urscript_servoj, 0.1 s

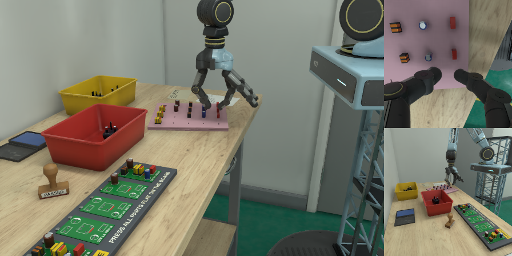R joints 46 31 35 139 -49 24 -139, 463 -105 70, -2 0 -100, -99 15 2, 19, tips 0 -22 176, 30 125 157, 0 20 178, -30 125 157. Torso joints 562. Camera 508 962 431, 2 -92 -39, -100 -2 0
servoj([0.8049, 0.5471, 0.6189, 2.4215, -0.8605, 0.4107, -2.4311])
rq_move(223)
set_thumb([0.000, -0.022, 0.176])
set_index([0.030, 0.125, 0.157])
set_middle([0.000, 0.020, 0.178])
set_ring([-0.030, 0.125, 0.157])
set_torso([0.562])

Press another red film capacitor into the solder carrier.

servoj([0.8413, 0.5586, 0.6014, 2.4323, -0.9091, 0.3944, -2.5392])
set_index([0.030, 0.125, 0.156])
